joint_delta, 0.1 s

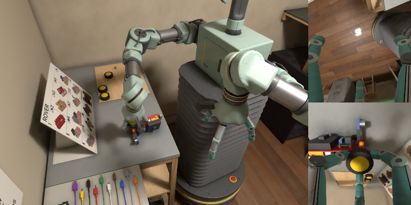R joints 101 -7 -111 70 -116 115 -113, 509 18 117, -2 -36 -93, 84 -51 18, 50, tips 0 -33 146, 28 17 146, -29 17 146. L joints 133 71 -100 120 -117 142 -93, 333 370 313, 0 0 -100, 0 -100 0, 142, tips 0 82 147, 71 -41 147, -71 -41 147. Torso joints 325. Base. Camera 681 668 825, -29 -68 -67, -91 41 -2

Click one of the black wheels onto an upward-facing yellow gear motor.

R494504498504497494505485t500515495i481489492m519489492 B500500500
